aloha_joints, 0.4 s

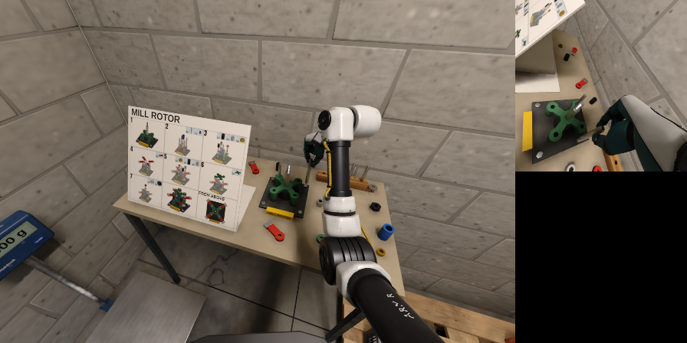R joints 47 3 93 18 -103 -17, 603 -204 196, 2 0 -100, 90 43 1, 1, tips 15 36 125, 16 59 125, 7 45 64, -10 41 58, -22 41 52. Torso joints 364. Base. Camera 90 -7 622, 74 -3 -67, -4 -100 0
[0.823, 0.052, 1.621, 0.314, -1.793, -0.302, 0.01, 0.015, 0.036, 0.125, 0.016, 0.059, 0.125, 0.007, 0.045, 0.064, -0.010, 0.041, 0.058, -0.022, 0.041, 0.052, 0.364, 0.000, 0.000, 0.000]

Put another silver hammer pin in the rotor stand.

[0.819, -0.107, 1.626, 0.327, -1.864, -0.471, 0.00, 0.016, 0.043, 0.122, 0.017, 0.052, 0.123, 0.007, 0.044, 0.065, -0.010, 0.042, 0.057, -0.022, 0.042, 0.053, 0.364, 0.000, 0.000, 0.000]
